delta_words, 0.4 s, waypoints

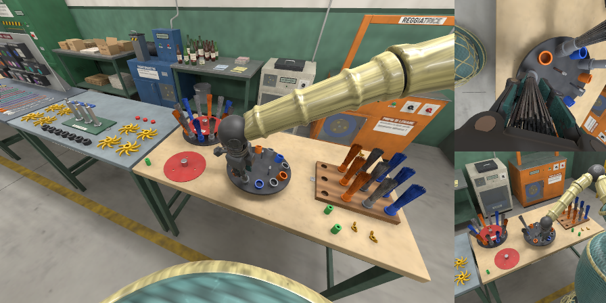R 61 474 422, 19 95 25, 47 -31 83, 27. Base. Camera 628, 0 67 75, 100 0 0

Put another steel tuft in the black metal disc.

R left 1 down 1 tipaway 0 open 30 B500500500
